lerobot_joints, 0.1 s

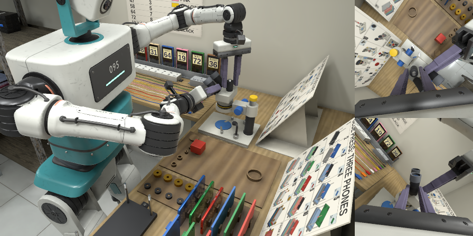R joints 82 -11 -113 95 -22 -42 -115, 357 346 996, 35 93 -14, 67 -15 73, 30. L joints 99 73 -83 109 96 -102 163, 412 371 1022, 3 0 -100, -80 -59 -3, 36. Torso joints 367. Base. Camera 551 -603 1503, -29 78 -55, 94 33 -2
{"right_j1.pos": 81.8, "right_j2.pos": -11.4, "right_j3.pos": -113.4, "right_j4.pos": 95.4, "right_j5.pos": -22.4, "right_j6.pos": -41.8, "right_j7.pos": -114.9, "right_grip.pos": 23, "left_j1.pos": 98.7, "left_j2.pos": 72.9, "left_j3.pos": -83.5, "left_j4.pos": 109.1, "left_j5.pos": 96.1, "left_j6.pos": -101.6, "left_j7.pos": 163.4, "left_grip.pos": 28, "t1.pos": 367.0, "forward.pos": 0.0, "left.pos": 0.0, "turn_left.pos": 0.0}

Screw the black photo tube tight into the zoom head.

{"right_j1.pos": 81.8, "right_j2.pos": -11.4, "right_j3.pos": -113.4, "right_j4.pos": 95.4, "right_j5.pos": -22.5, "right_j6.pos": -41.8, "right_j7.pos": -114.9, "right_grip.pos": 14, "left_j1.pos": 98.7, "left_j2.pos": 72.7, "left_j3.pos": -83.5, "left_j4.pos": 109.1, "left_j5.pos": 96.0, "left_j6.pos": -101.8, "left_j7.pos": 163.6, "left_grip.pos": 11, "t1.pos": 367.0, "forward.pos": -0.1, "left.pos": 0.0, "turn_left.pos": 0.0}
